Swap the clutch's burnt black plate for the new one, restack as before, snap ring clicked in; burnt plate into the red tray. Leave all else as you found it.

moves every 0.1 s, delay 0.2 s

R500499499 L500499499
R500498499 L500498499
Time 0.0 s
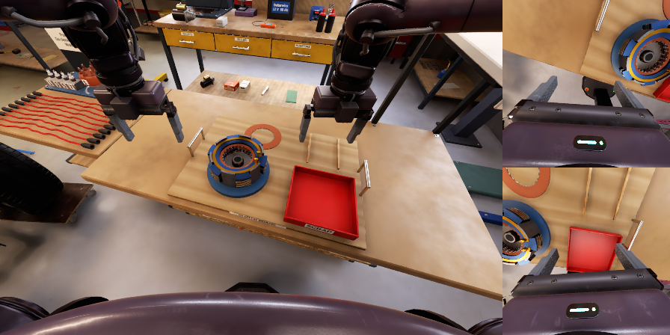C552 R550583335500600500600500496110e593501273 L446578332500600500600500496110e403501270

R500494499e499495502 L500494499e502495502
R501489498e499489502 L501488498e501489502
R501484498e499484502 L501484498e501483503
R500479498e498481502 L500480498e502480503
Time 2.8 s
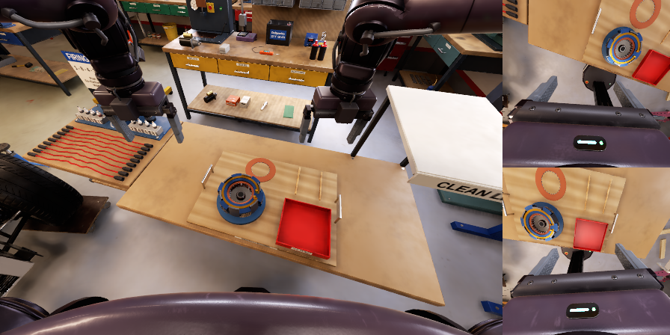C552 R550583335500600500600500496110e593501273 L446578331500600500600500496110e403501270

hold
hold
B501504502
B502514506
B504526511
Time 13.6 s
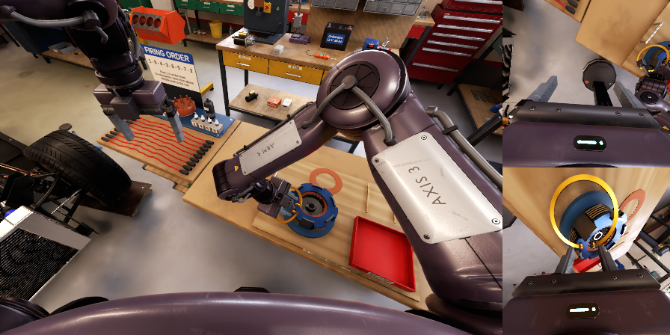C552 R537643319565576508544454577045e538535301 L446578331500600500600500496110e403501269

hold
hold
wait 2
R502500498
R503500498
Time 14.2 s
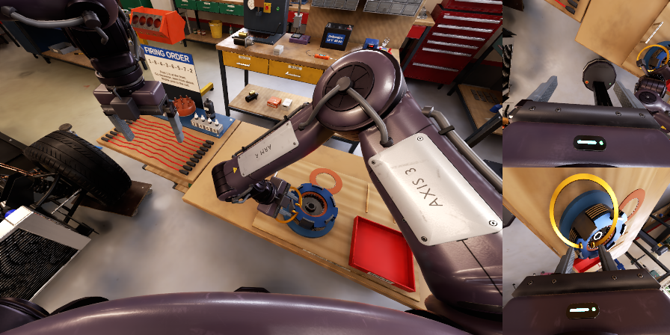C552 R537644319565576508544454577045e538535301 L446578331500600500600500496110e403501269

hold
hold
hold
R503502500
R505505500499500499500
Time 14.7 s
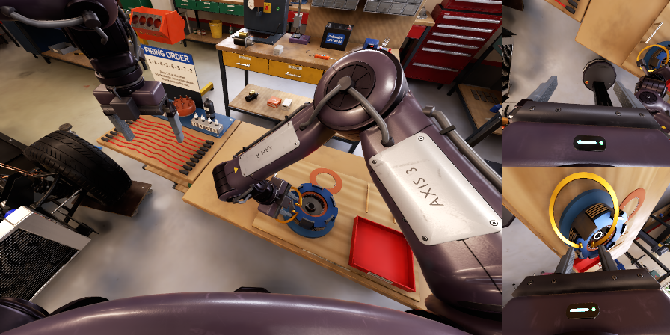C552 R538644319565576508544454577045e538535301 L446578331500600500600500496110e403501269

R507507501
R509509501500499500500
R508508500
R505504499
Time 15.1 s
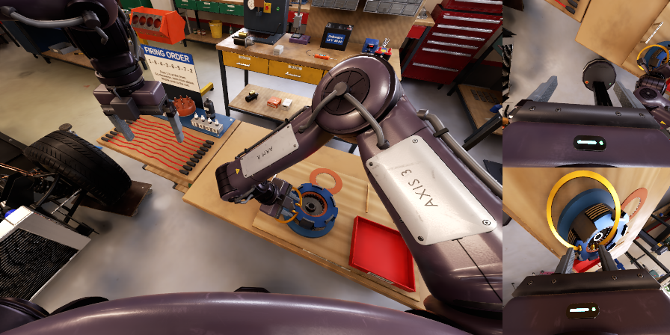C552 R540646320566575507544454578045e538536302 L446578331500600500600500496110e403501269

R503501499500500500500
R502501499
hold
hold
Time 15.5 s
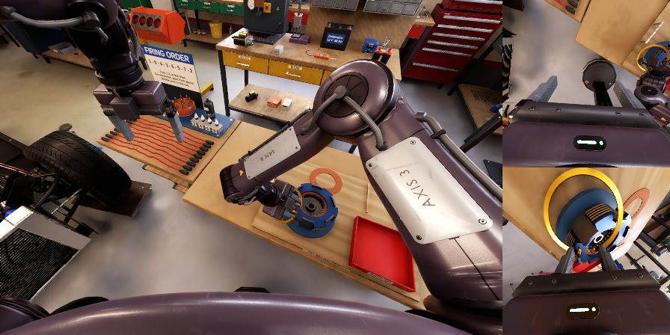C552 R542648320566575507543455578045e539538302 L446578331500600500600500496110e403501269

R501499499500500500460
R501499499500500500460
R501499499500500500460
hold
R501499499500500500460
hold
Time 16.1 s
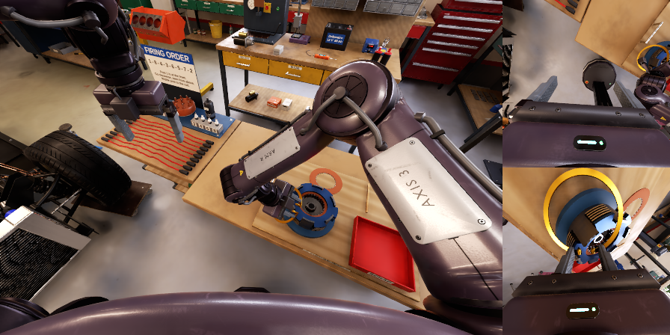C552 R542648320566575507543455578040e539538302 L446578331500600500600500496110e403501269

hold
hold
R501500498
hold
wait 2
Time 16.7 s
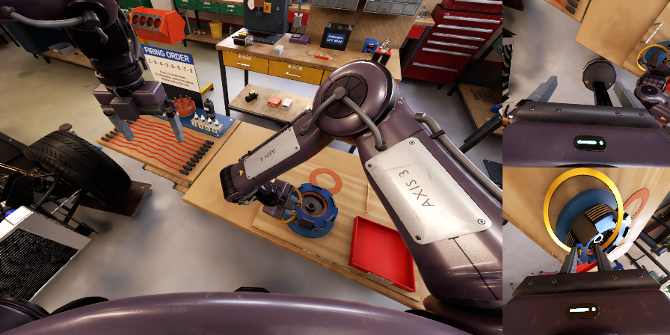C552 R542648320566575507543455578033e539538302 L446578331500600500600500496110e403501269

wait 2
R501495499500500502500
R500489499500499503500
R499480499500499505500
R498473498500498507500
R496474499499498509500e523472495
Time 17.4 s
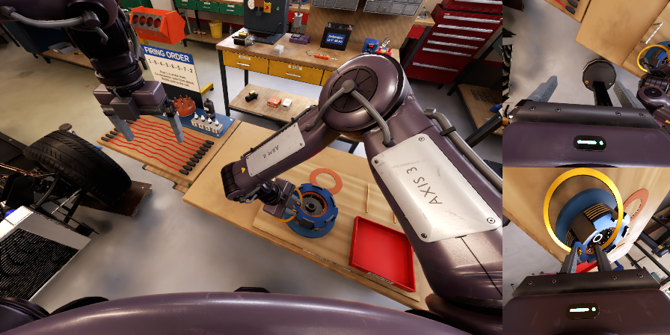C552 R541646320564577508544456578033e541535302 L446578331500600500600500496110e403501269

R494481500499498510500e522476494
R490490504499497513500
R486497507499496515500
R485501508499496517500
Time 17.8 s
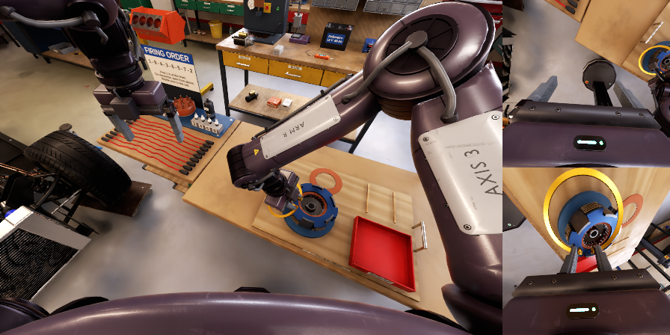C552 R539636320553584509547462580033e551524300 L446578331500600500600500496110e403501269

R484503509499496517500
R483503509499496517500
R481503509499496518500
R477507511499496518500
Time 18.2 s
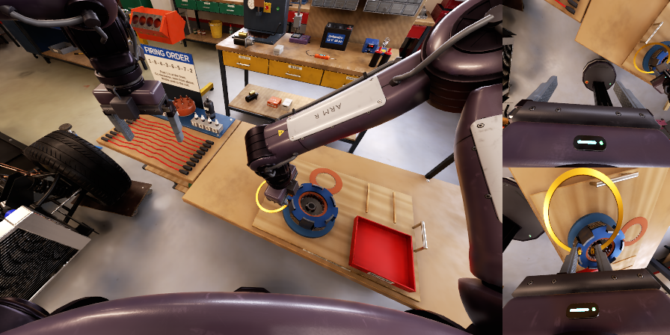C552 R532636324530595510549476584033e564521299 L446578331500600500600500496110e403501269

R472511514500496517500e511515504
R465517518500496516500e501519507
R462522520500496514500
R469529517500497510500
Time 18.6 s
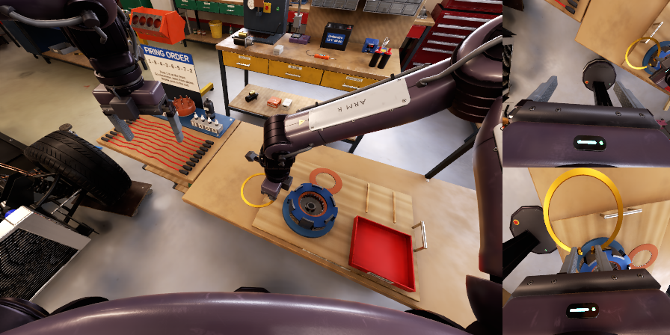C552 R521640330504599510548490587033e573525300 L446578331500600500600500496110e403501269

R478535512500499507500e493540511
R488538506e493540509
R495538502
R498533499
